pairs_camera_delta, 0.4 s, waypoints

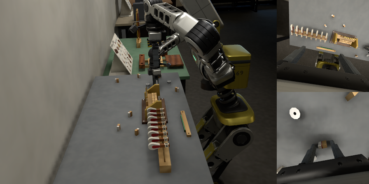R 110 -44 1736, 6 90 43, 18 42 -89, 48. L 70 -137 1124, 6 90 44, 1 -44 90, 110. Base. Camera 1522, -6 -90 -43

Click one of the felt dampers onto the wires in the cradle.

R: position x=+0 y=+0 z=+0 rotation rx=+0.0 ry=-0.6 rz=-0.2 grip=-35 | base forward=-1 left=+0 turn_left=+0.0
